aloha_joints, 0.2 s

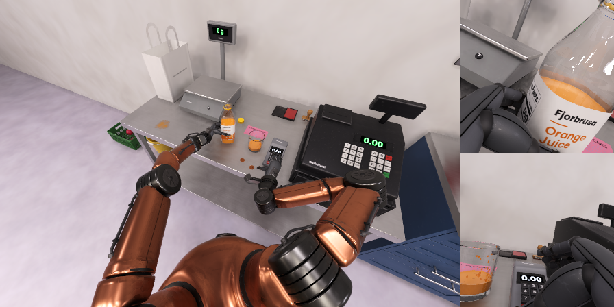R joints -106 -76 -135 142 -23 -109 -27, 422 -319 78, 83 -14 -54, 22 -81 54, 81, tips 13 -10 103, 18 89 104, 3 90 105, -11 90 102. L joints -9 95 12 34 -99 -32 131, 673 -212 75, -11 -96 -27, -99 12 -1, 62, tips 12 1 105, 17 -73 106, 3 -74 105, -11 -75 102. Torso joints 192. Camera 53 -24 675, 60 -20 -78, -31 -95 0
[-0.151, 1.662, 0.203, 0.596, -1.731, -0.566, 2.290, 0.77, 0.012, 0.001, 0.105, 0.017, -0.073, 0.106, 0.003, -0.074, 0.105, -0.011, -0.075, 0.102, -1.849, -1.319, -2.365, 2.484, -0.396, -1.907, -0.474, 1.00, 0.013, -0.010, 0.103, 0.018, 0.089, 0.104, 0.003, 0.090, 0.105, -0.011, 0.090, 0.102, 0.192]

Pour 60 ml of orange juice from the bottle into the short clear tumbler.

[-0.154, 1.669, 0.198, 0.583, -1.734, -0.567, 2.301, 0.59, 0.014, -0.032, 0.103, 0.017, -0.061, 0.106, 0.003, -0.061, 0.103, -0.011, -0.069, 0.102, -1.849, -1.319, -2.365, 2.484, -0.397, -1.907, -0.474, 1.00, 0.013, -0.010, 0.103, 0.018, 0.089, 0.104, 0.003, 0.090, 0.105, -0.011, 0.090, 0.102, 0.192]
